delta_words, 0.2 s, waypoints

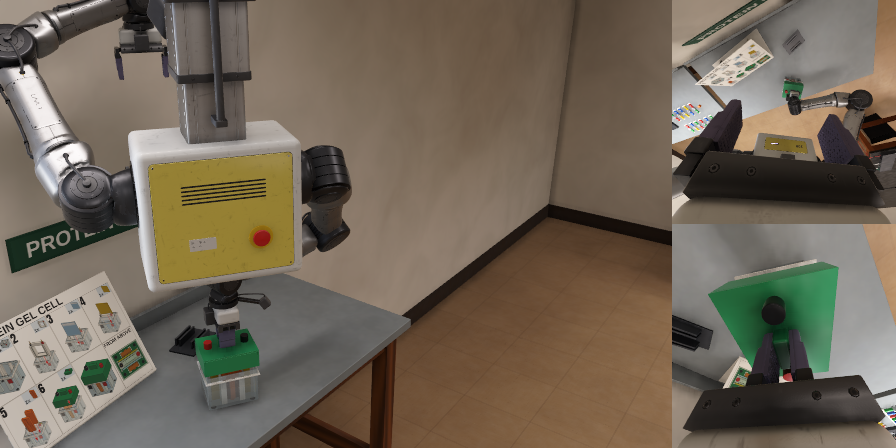R -266 904 1441, 0 100 0, 37 0 -93, 16. L -464 288 1656, 0 100 1, 94 0 34, 94. Base. Camera 1069, 0 38 92, 100 -1 0

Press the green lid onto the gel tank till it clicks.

R down 11 close 16 L right 0 B500500500
